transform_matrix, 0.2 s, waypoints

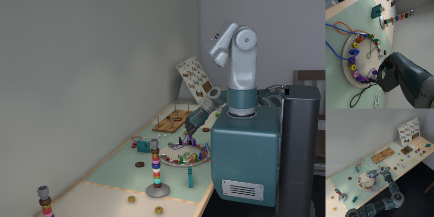R 362 -542 78, 54 -13 -83, 23 97 0, 0, tips 18 39 107, 19 50 108, 7 46 62, -10 44 55, -22 42 51. Base. Camera -61 842 699, 35 -88 -32, -93 -35 -6
matrix: -0.809 0.228 0.541 0.362 0.187 0.974 -0.130 -0.542 -0.557 -0.004 -0.831 0.078; gripper: 0.000; thumb: 0.018 0.039 0.107; index: 0.019 0.050 0.108; middle: 0.007 0.046 0.062; ring: -0.010 0.044 0.055; little: -0.022 0.042 0.051
base: 0.000 0.000 0.000

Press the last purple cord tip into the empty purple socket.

matrix: -0.667 0.117 0.735 0.308 0.074 0.993 -0.091 -0.529 -0.741 -0.006 -0.672 0.074; thumb: 0.020 0.056 0.096; index: 0.023 0.034 0.095; middle: 0.007 0.045 0.062; ring: -0.011 0.044 0.055; little: -0.022 0.043 0.050
